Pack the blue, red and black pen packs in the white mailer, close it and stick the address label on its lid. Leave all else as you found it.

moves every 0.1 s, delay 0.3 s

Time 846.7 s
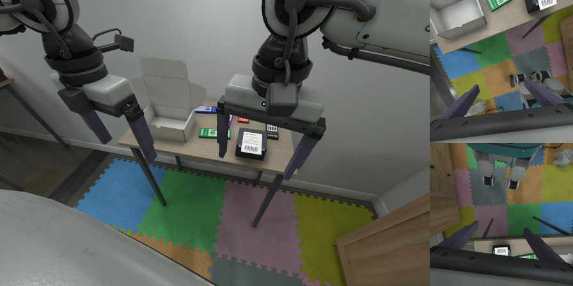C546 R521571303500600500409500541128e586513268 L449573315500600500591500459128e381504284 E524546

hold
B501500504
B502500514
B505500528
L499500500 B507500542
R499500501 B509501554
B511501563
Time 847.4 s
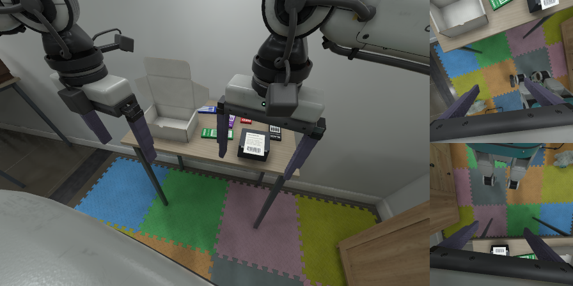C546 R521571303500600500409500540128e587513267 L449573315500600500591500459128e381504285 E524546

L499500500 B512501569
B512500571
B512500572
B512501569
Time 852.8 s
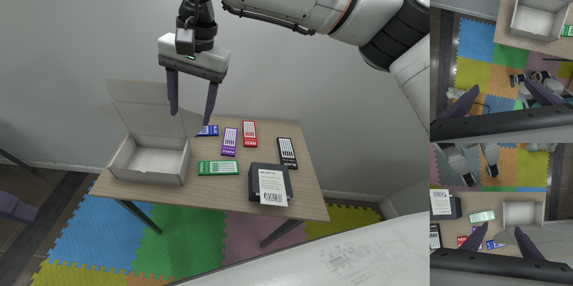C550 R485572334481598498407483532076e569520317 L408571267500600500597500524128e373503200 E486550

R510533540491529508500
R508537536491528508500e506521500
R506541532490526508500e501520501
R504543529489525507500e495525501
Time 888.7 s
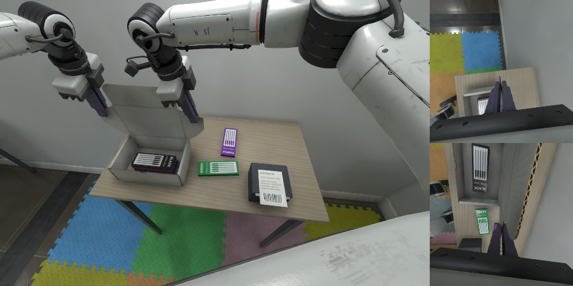C550 R484589349521597515513482598002e541515314 L408589357483597519509483598002e398521274 E486550

R499500500
hold
L500500499
R500499500500500500500
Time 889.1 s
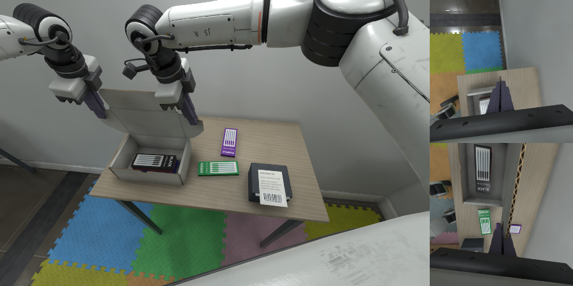C550 R484589347520597515513482598002e541515314 L408589355483597519508482598002e395521271 E486550

R499500499500505501500 L500501498500496499500
R499501496500513502500 L500502495500488498500
R497503492501521504500 L501503491499479496500
R495503488501530505500 L502503488499470495500
R493502487500536506500 L504503486499464494500
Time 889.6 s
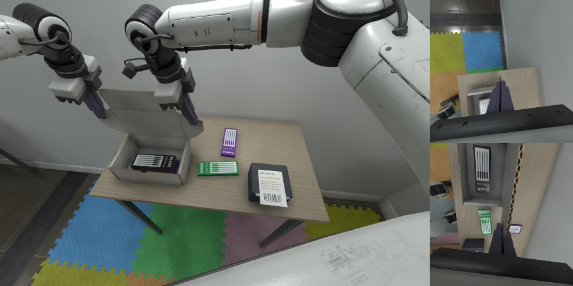C550 R484589347520597514516483597002e541515314 L408589355483597518506482598002e395521271 E486550

R490502488500539507500 L506503486499461493500
R488502489501540507500 L509503487499460493500e503498502
R487502490501541507500 L511503488499460493500
R485502492501540507500e503497499 L513502490500460493500
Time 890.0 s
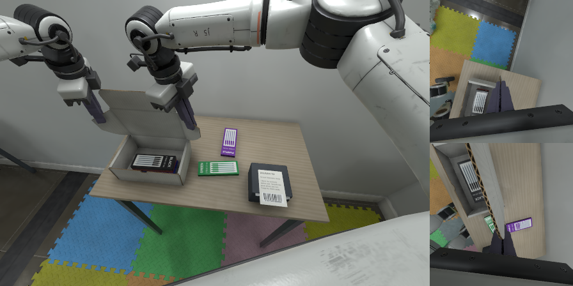C550 R482590342518598507555485582002e541516314 L409590350484598510464484592002e395521272 E486550

R485502494502537507500e502495499 L513503491501462493500
R486503495504534507500 L512503492503466493500
R487503494506530506500 L511504493505470493500
R489505493508524505500 L509506492507475493500
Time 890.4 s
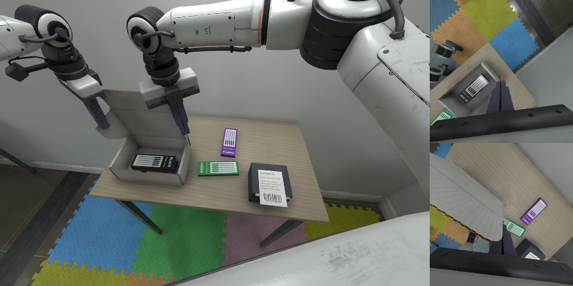C550 R477591338509600500593492535002e541516314 L413591345491600501417492554002e396521272 E486550

R491507492511518504500 L506508491510481493500
R493509490514512503500 L503510489513488495500
R495511488516507501500 L500512488516494496500
R497513488517503500500 L499514488517498497500
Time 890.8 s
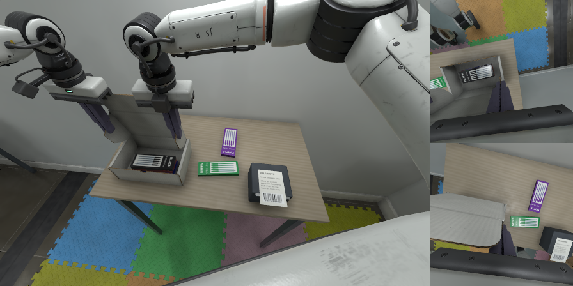C550 R471593335501600507599500490002e542513313 L418593341500600507401500511002e389522267 E486550

R499514488517501499500 L498516489517499497500
R499514490515500499500 L499515490516499498500
R499512493513500499500 L499513492513500498500
R500509495510500499500 L500510495510500499500
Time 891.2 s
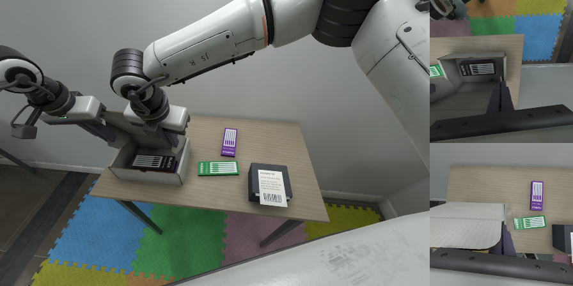C550 R469598331501595531598506479002e538507310 L419598336505595531400505501002e377525251 E486550

R499507496508500500500 L500508497508500499500
R499505498505500500500 L500506498505500499500
R499502499
hold
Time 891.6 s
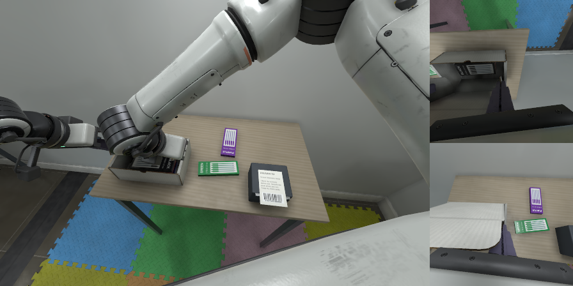C550 R469603327503586551598508481002e529505306 L418603333508586550400508502002e370531239 E486550

hold
L499500500500500500522
L497498499
L497493496
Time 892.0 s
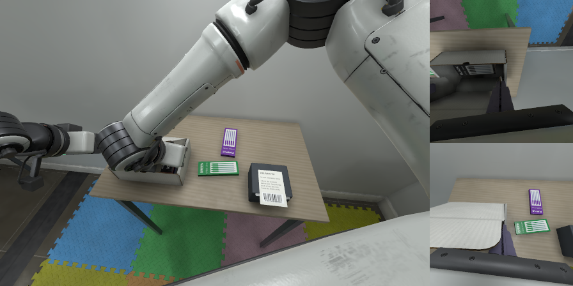C550 R469605327504584555598508481002e526505305 L418605332508584554400508502002e369532236 E486550

L497487493
L496484491e497493488
L491485491e497492486
L480491496
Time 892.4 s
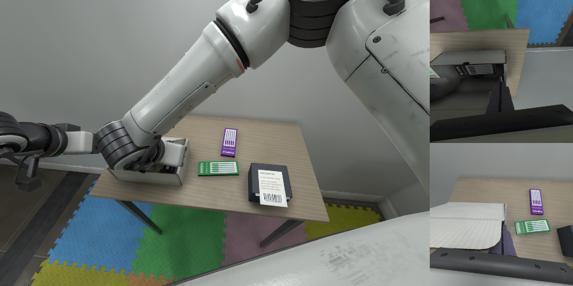C550 R468604326503584554598508481002e527505305 L417604331508584554400508502012e369532235 E486550

L471496502499503501540
R500500500 L474497506499510503540
L483495507498519506540
L490491508497529509538
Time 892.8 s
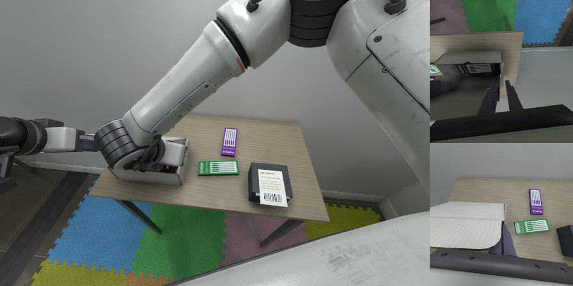C550 R469604327504584554598508481002e526505305 L413597328508584554400508502024e367529229 E486550

L495488510497538512500
L496488510497542513500
L496488510497543514500
L496487510497544514500e513490534
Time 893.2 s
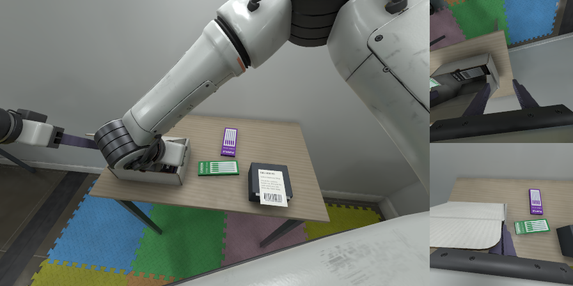C550 R469604327504584554598508481002e527505305 L404595331515586548404500530064e367529229 E486550

L495487509496544514500e516489535
L495488509496543514500e520490538
L497491507497543514500e521491535
L505494504497544514500
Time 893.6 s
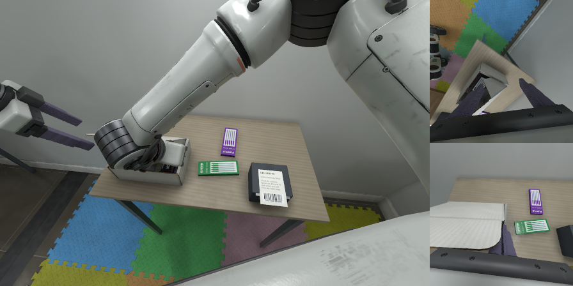C550 R469604326504584554598508481002e526505305 L402590336523592531443487581102e372526241 E486550

L513499501497543514500
L521505498497541514500
L524509496497538513500
L524515496498529509500
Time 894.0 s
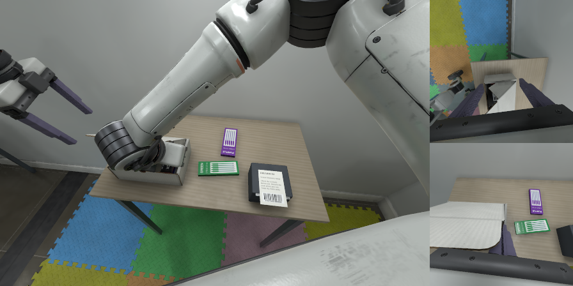C550 R469604326504584554598508481002e526505305 L402585338518598511508487599102e381522256 E486550

L522522496498519506500
L517525497499510503500
L514523499
L509518499
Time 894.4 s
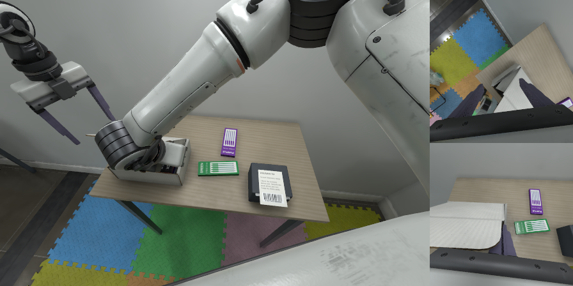C550 R469604326504584554598508481002e526505305 L412589337503600501561498579102e387522265 E486550

R500500500500500501522 L506512499
R501500500 L503506499
R503498499
R502493496
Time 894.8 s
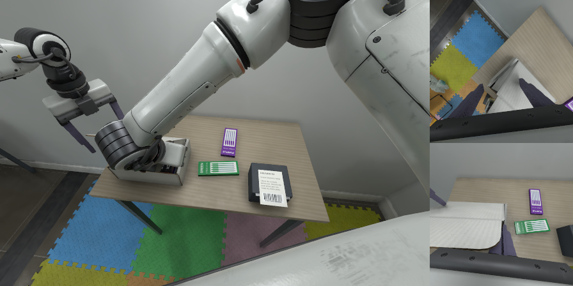C550 R469604326504584554598508481002e526505305 L418599336500600500568500574102e389525267 E486550

R500488493
R502486490
R506485490
R518490492e511486498
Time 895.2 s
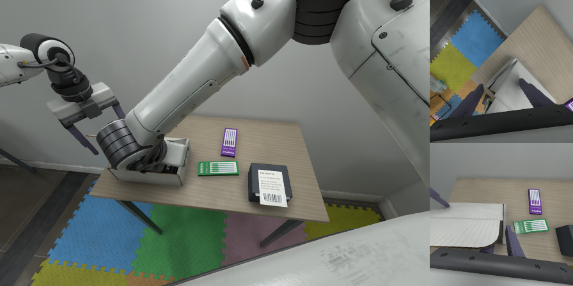C550 R469603326503584554598509481024e527504305 L419600336500600500567500574102e389526267 E486550

R527496495499501501524
R524499497497501507500
R515498497493501515500
R504496497488501525500
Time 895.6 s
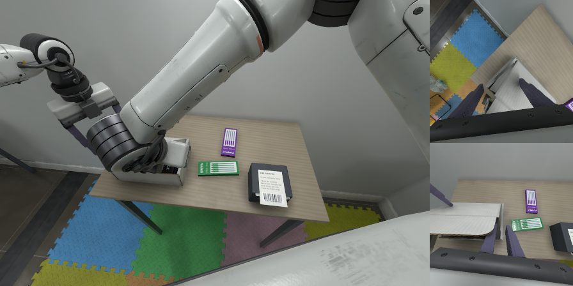C550 R473598322503584554598509481024e531499304 L419601336500600500567500574102e389526267 E486550

R496494497484502533500
R493491496482502537500e588530510
R491488496482501539500
R492487496482501540500e586562493
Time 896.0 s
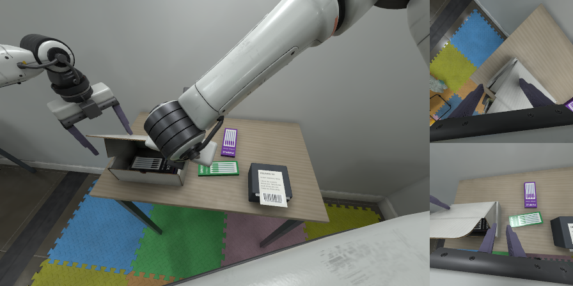C550 R480597320484587546593529478039e552498309 L419601336500600500567500574102e389526267 E486550

R494485497481502539500e575567484 Le501496500
R495484499482502538500e559562477
R496484500484502537500e543557475 Le500500500
R498485499485501533500e529556475
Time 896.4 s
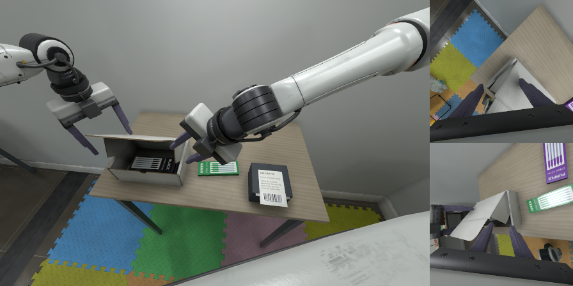C550 R476591318436573524563568462048e590517310 L419600336500600500567500574102e389526267 E486550

R499486499486501530500
R498487501488502527500
R493490502490501522500
R486492503492501517500
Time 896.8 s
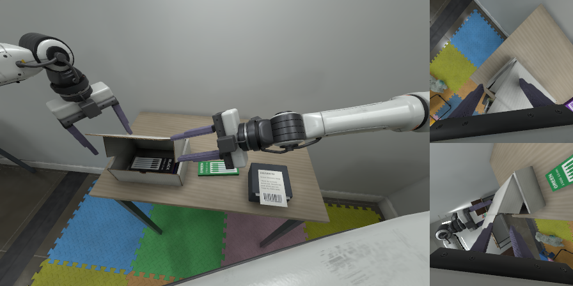C550 R475585317407534511521578441048e610542300 L419600336500600500567500574102e389525267 E486550

R478496503496501509500
R475499503499500503500
R479499502
R486500501500500500460
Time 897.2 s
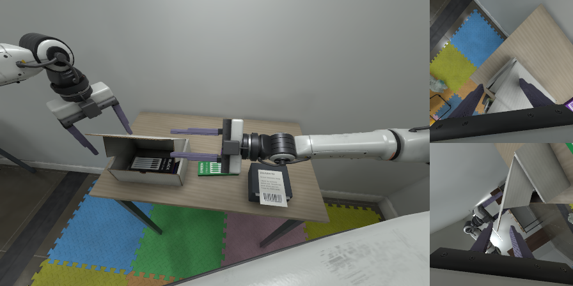C550 R471580318401502511494570429048e609558296 L419600336500600500567500574102e389525267 E486550

R494500500500501500460
R499500500500501500460
hold
R500500500500499500460
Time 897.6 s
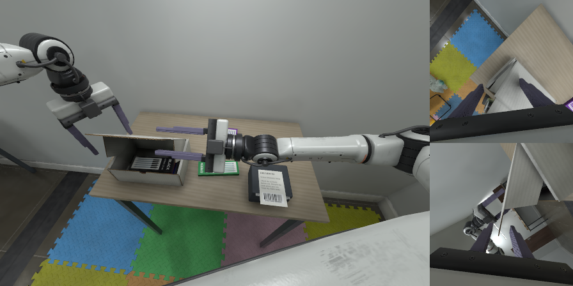C550 R463579319401500510492570429048e602565299 L419600336500600500567500574102e389525267 E486550

R500500500500499500480
hold
R500501500
hold
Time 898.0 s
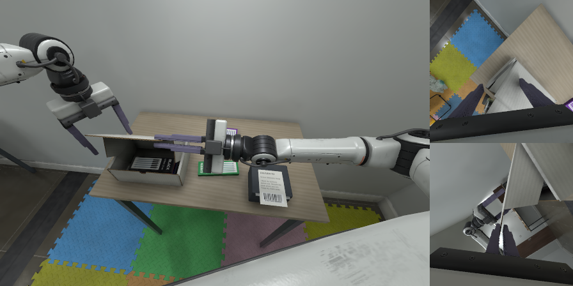C550 R462579319401499511492570429006e602566299 L419600336500600500567500574102e389525267 E486550

hold
R500504498508501499500
R499506496516501498500
R499508495522500497500
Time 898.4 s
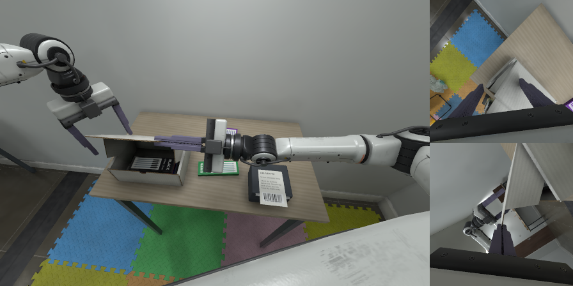C550 R462579319401500510492570429002e602565299 L419600336500600500567500574102e389525267 E486550

R500510495526500497500
R500512495529500497500
R500513496531501497500
R499513498533501496500
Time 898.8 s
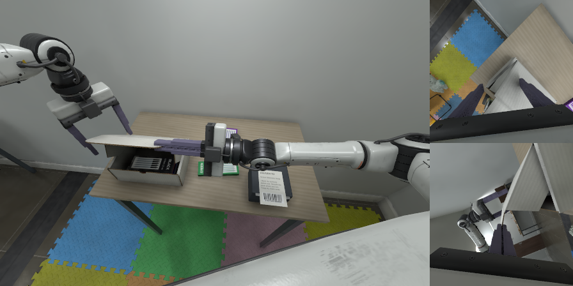C550 R462582317401500510495586449002e602568297 L419600336500600500567500574102e389525267 E486550

R500514499535500496500e498505498
R500514501535500496500e497501501
R500514503535501496500e497502500
R500514505534501496500e497503500
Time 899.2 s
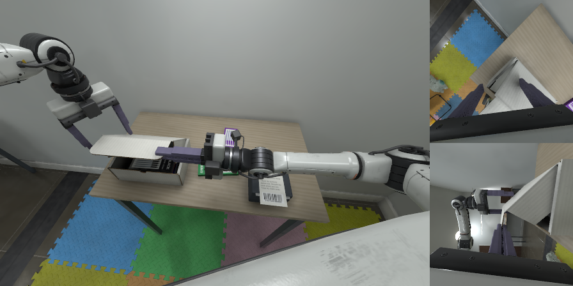C550 R462588315401500511499600493002e602574294 L419600336500600500567500574102e389525267 E486550

R501513506533501496500e497502501
R501511507530501496500e497500502
R501509508527501496500 L500500499500499500500
R501507507524501497500 L502501497500492500500
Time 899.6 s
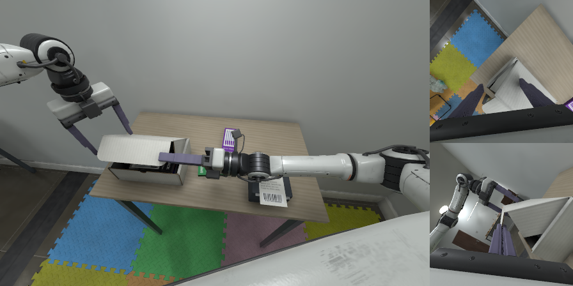C550 R462594317401499510504590543002e600574294 L419600336500600500567500574102e389525267 E486550

R501506507520501498500e498500502 L505501494500484500500
R500503504512500498500e499498503 L509500492499477501500
L511500491499472500500
R500500500 L513501491499469500500
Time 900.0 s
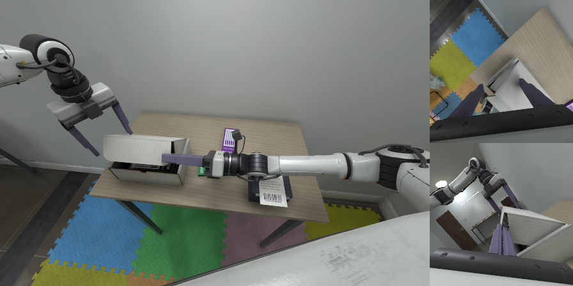C550 R462598319401499510507567574002e599575295 L420601335500600501561499580102e389525267 E486550

L512500493500470500483
L508500500500482500500
R500500500500500500512 L504501506
hold
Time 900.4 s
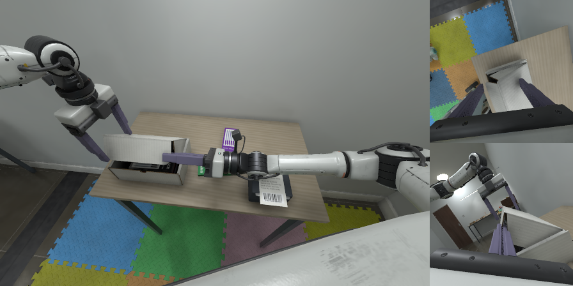C550 R462598320401500510508562578002e598574296 L425600332500600500521500598102e388524266 E486550

L500500502500500500500
hold
R501501501
R505501500
